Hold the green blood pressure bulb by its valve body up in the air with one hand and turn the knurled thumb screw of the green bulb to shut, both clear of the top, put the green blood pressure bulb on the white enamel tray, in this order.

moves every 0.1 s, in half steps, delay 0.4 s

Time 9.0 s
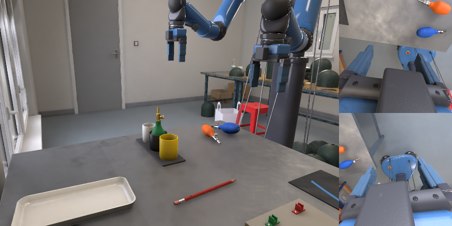C516 R507514515500600500456500590094e560478570 L575530430500600500456500590094e625492488

hold
B501498502
B504494508
B508488516
B512482525
B516475532
B519470539
B523466546
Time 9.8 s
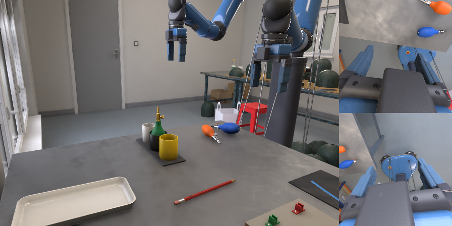C516 R507514513500600500454500589094e558478569 L577530429500600500454500589094e625492490

R498500502 B526461553
B529457559
B532454564
B535452567
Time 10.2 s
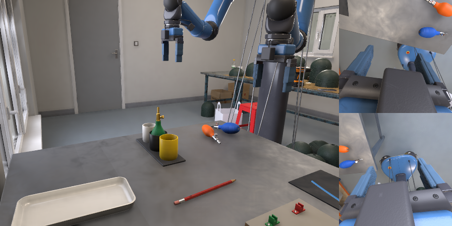C516 R500514504500600500442500581094e545478567 L581530431500600500442500581094e621492496

B536449570
B537447572
B537446574
B538447574
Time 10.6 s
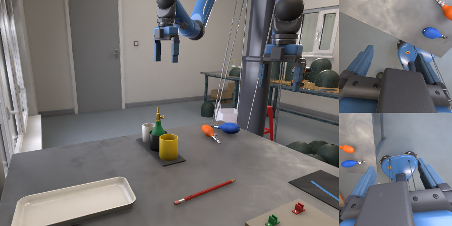C516 R494514488500600500427500568094e526478560 L588530433500600500427500568094e615492504

B538447574
B537448572
B535449570
B534452566
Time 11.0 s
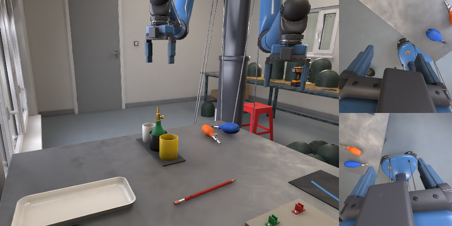C516 R490514470500600500414500550094e506478547 L594530437500600500414500550094e604492513

B532454563
B529458558
B525462552
B522466546
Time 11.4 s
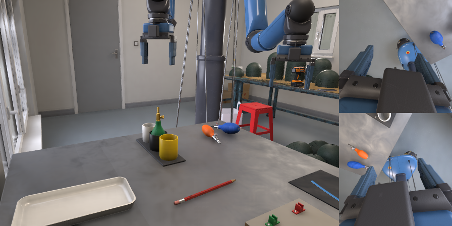C516 R490514454500600500406500533094e490478531 L599530441500600500406500533094e593492518

B519471539
B515477532
B511483524
B507488515
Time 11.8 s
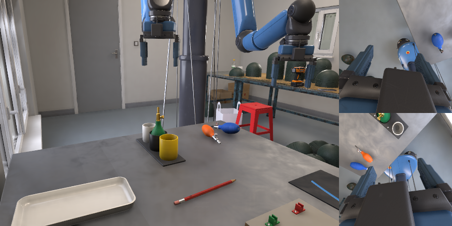C516 R493514441500600500402500517094e480478516 L602530445500600500402500517094e584492521

B504494507
B503495507
B507488516
B513476530
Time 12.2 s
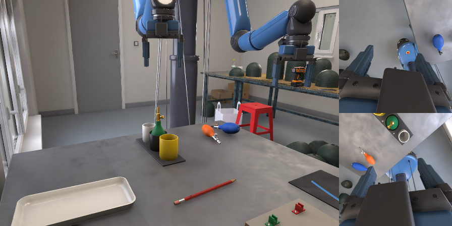C516 R495514435500600500400500510094e477478509 L603530447500600500400500510094e580492521

L494498498 B520466543
B525458553
B529452561
B532448567
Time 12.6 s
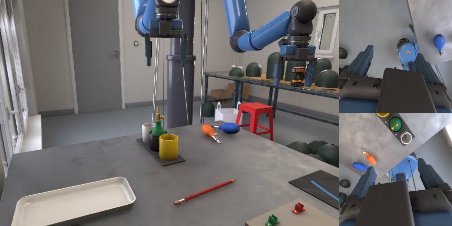C516 R499514431499600500400499503094e474478504 L606530451499600500400499503094e577492522

B533448569
B532449568
B529453563
B526459555
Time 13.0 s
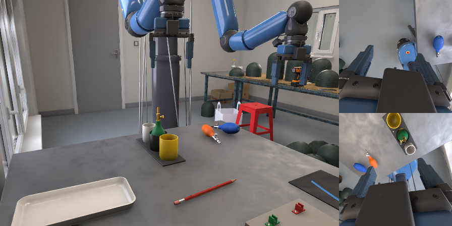C516 R502514419500600500401500486094e467478486 L605530456500600500401500486094e565492523

B520467543
B514476531
B507487517
hold
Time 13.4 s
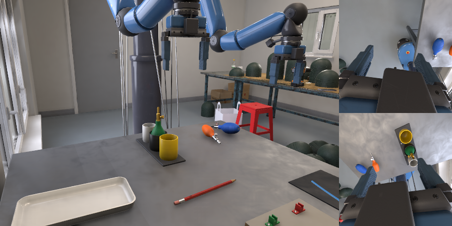C516 R513514406500600500406500466094e465478467 L605530464500600500406500466094e554492521

B500500501
B500499502
B501498503
B502497503
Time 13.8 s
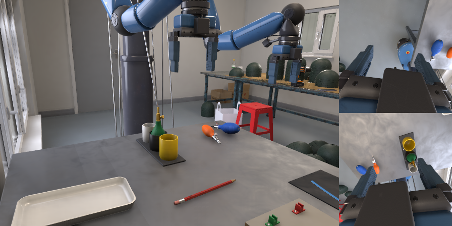C516 R516514403500600500407500462094e464478460 L605530466500600500407500462094e550492520

B503495504
B503494505
B503495507
B503495508
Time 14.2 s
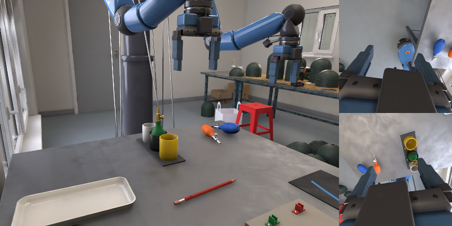C516 R517514404500600500408500461094e465478460 L606530467500600500408500461094e550492520

B503494509
B503493509
B504492510
B505491510
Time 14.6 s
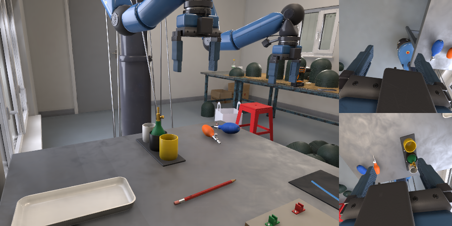C516 R518514402500600500409500459094e465478458 L605530467500600500409500459094e549492520

B505491510
B505491511
B505491512
B505491512
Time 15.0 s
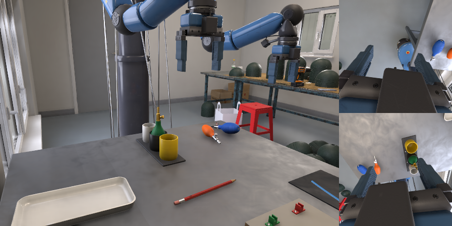C516 R519514401500600500410500456094e465478455 L605530468500600500410500456094e547492519

B505491512
B505491512
B505491512
B505491511
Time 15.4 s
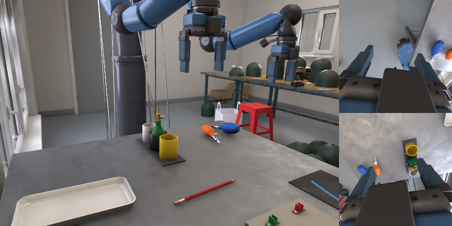C516 R521514399500600500411500454094e465478451 L605530470500600500411500454094e545492518

B505491511
B505491511
B505492511
B505492510
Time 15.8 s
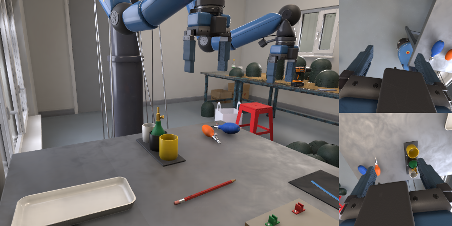C516 R524514398500600500413500450094e465478447 L604530471500600500413500450094e543492517

B504492510
B504493509
B503494508
B503494507
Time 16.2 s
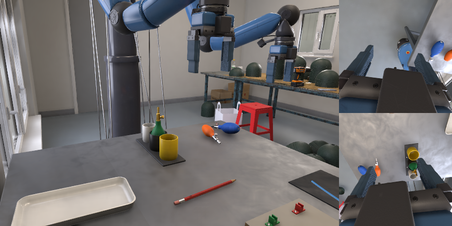C516 R526514396500600500415500448094e466478444 L604530472500600500415500448094e541492516

B503495507
B503496506
B502496505
B501497504
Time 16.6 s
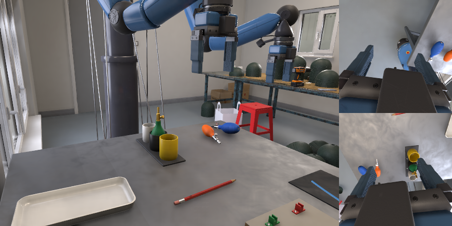C516 R527514395500600500416500445094e466478441 L604530473500600500416500445094e539492516

B501498503
hold
hold
hold
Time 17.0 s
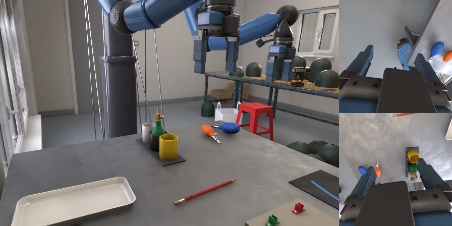C516 R529514395500600500417500444094e467478440 L604530474500600500417500444094e538492515

hold
hold
hold
hold
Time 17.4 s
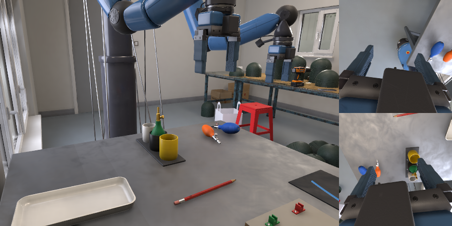C516 R529514395500600500417500444094e467478440 L604530474500600500417500444094e538492515

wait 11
R496502502502504498460 L492500495496498502460
R490506505504508496460 L483498491492496503460
R477512508507512492460 L465498481486492505460
R469516510511518487500 L450498470481490509500
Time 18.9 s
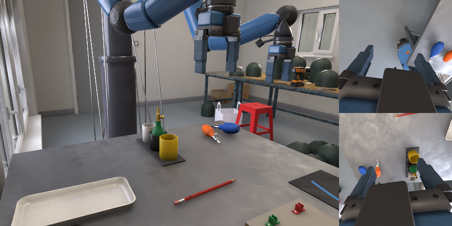C516 R529514395500600500417500444094e467478440 L604530474500600500417500444094e538492515

R463520511513524485460 L439498463475486514500
R459522513515528485465 L431496460473484518460
R459524515519528487500 L429496460472484520460
R461522515519528487500 L429496458474484522500
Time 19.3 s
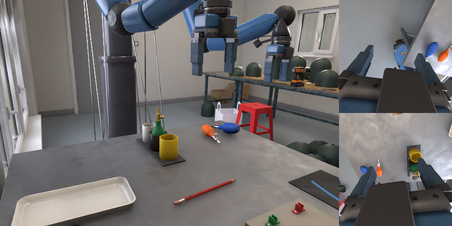C516 R526516396504600504414506450084e461482441 L598530471497600492420493441090e534494517

R463522513519528489500 L429498460476486526500
R463522513521528492500 L431496462480486528500
R463520513523528492500 L433496463484486531500
R463520513523526492500 L433496465485488533500
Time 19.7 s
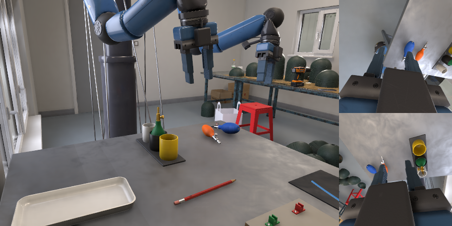C516 R516522399519597515406522474042e450488444 L582529461485594469431468435029e527496522

R465520513523526494500 L436494467485490535500
R465518511522526496500 L436494469489490535500
R467518511522526496500 L438494469493490536500
R469518512523526494500 L442494469493492536500
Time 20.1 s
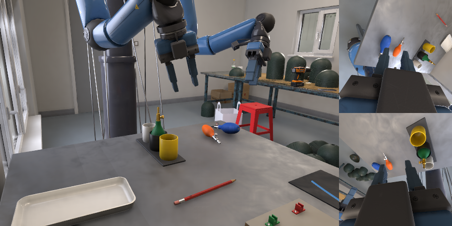C516 R509526402528593525405530495042e442492447 L568529453471585456446448434029e522497525

R469516510525526494500 L444494472495494538500
R469514510524526496500 L444494474497494538500
R469516510524526498500 L446494476501494536500
R471516510524526496500 L446494476503496536500
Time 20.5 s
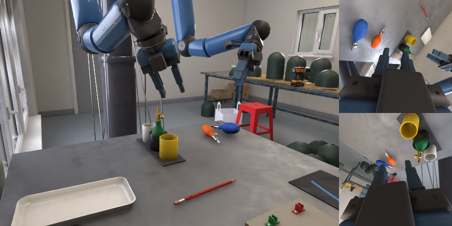C516 R501530404538586534408533520042e435495451 L555527446454571448467431435029e520498526

R471514510524526496500 L448492476503498536500
R471514510524524496500 L450492478503498536500
R473514510524524496500 L452494478507498537500
R475512508524526496500 L454494478509498537500
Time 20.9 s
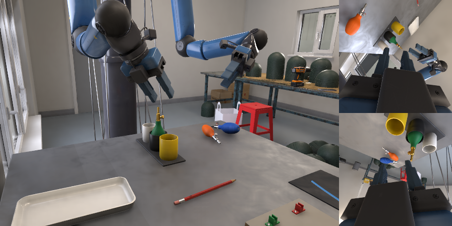C516 R495533406548578540415529544042e430496454 L542526440438556445491425435029e519498525

R475512508526524496500 L454492478509500537500
R475512506526524496500 L455492480509500535500
R479514508524524496500 L455494480511502535500
R487516509524524496500 L455494480513502535500
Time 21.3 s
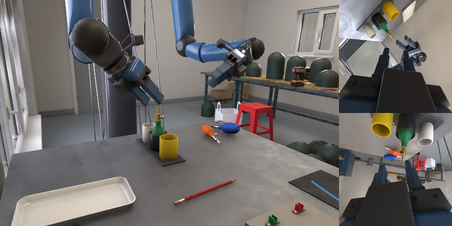C516 R488537408559568544427522564042e426497458 L531525435425539446513429431029e519498524

R501518512522524498500 L457492481515502533500
R513520515518520497500 L459492481513502533500
R517516513512514497500 L461494483514502531500
R515510509506508498500 L467496485512502529500
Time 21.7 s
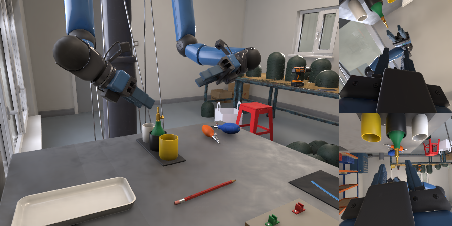C516 R484539410569557544441510580042e423498461 L521523430417521449530441425029e520497521

R510506505502504500500 L477496488508502521500
L485496493505502512500
hold
L498500500
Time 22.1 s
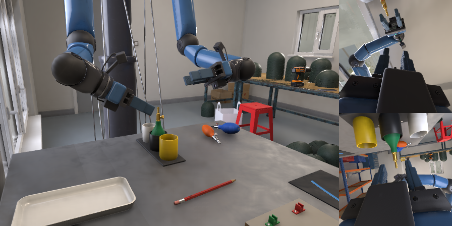C516 R486543413576550541452501588042e423498465 L512522426412506452541458419029e520497518

hold
hold
R506504504500500498486 L500500500529500514500
R513510509 L500500500558500531500
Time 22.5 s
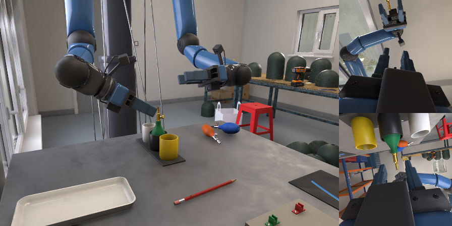C516 R487544413576550541453500588042e422498465 L509522425412500453544464417029e521496516

R519514512 L500500500575500540500
R521516512 L500500500585500545500
R519514512 L500498500581500542500
R515512509 L500498502565500535500
R510506505 L500500502539500519500
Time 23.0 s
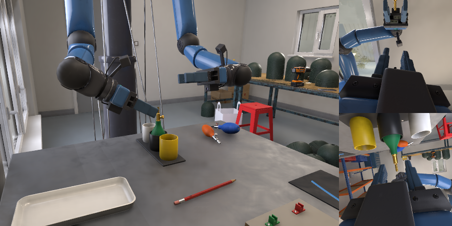C516 R489545414577550541453500588042e423498465 L509522425412500453547496412029e521496516

hold
hold
R498500500500500500472
hold
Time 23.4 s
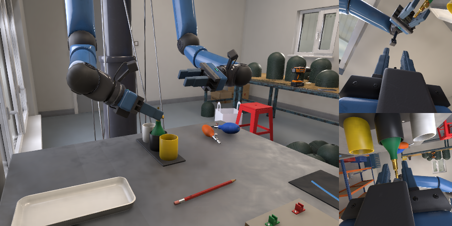C516 R493548416577550541453500588028e423498466 L509522425412500453539554425029e521496516

hold
hold
hold
hold
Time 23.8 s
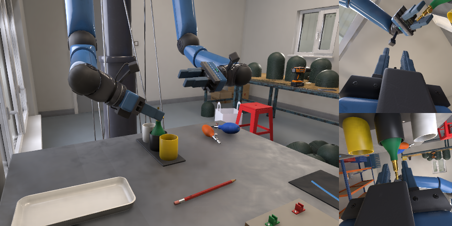C516 R493549416577550541453500588019e423498465 L509522425412500453539556427029e521496516

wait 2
R500490500 L496500498504500502500
R500478500 L494500498509500507500
R500458500 L488500495519500512500
R500440502 L485500493525500514500
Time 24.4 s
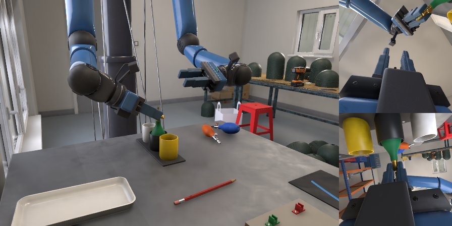C516 R493549416577550541453500588010e423498466 L509522425412500453539556427029e521496516

R500430502 L481500490531500514500
R500428502 L481500490533500517500
R500428500 L481502490533498517500
R502436500 L481502490533498517500
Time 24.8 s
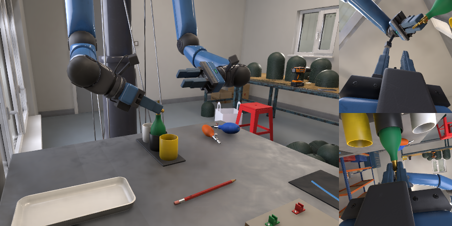C516 R493538416577550540453500588010e422498467 L507522423412500453533570437029e520496516

R502454500 L481500490531500516500
R500470500 L483500491527500514500
R500484500 L487500493519500512500
L492500497513500507500
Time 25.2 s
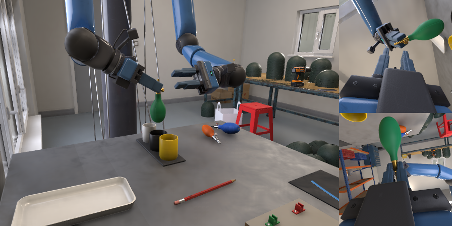C516 R493524416577550540453500588010e422498468 L502522421412500453523587457029e519496516

R500500500
hold
hold
L494500498500500500492
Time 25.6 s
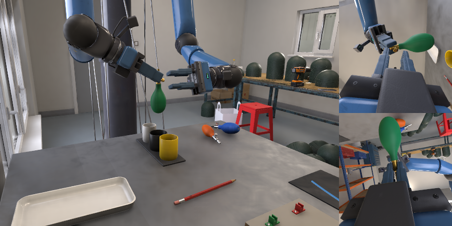C516 R493521416577550541453500588010e422498468 L500522420412500453516594469029e518496515

L489498493
L485498491
L483498493
L485500493
L488500495
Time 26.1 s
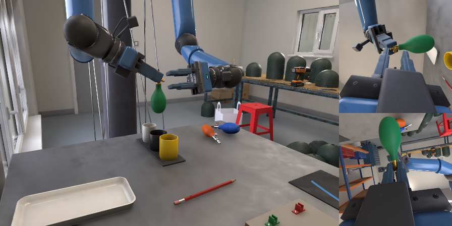C516 R493521416577550541453500588010e422498468 L498522419412500453516594470029e518496515

L494498498
hold
L500500500
L500500500500500500479
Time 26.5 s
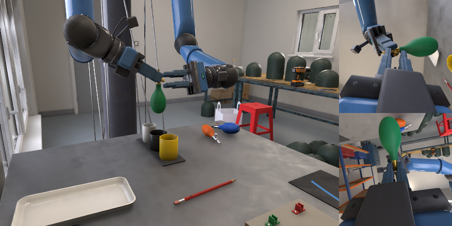C516 R493521416577550541453500588010e422498468 L495522418412500453516594470021e518496515

hold
hold
hold
hold
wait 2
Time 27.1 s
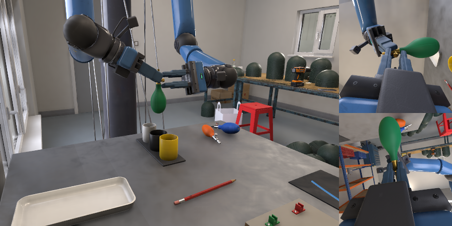C516 R493521416577550541453500588010e422498468 L495522417412500453516594470021e518496515

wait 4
L498498502
hold
L500498502500500500500
hold
L500498500496500498500
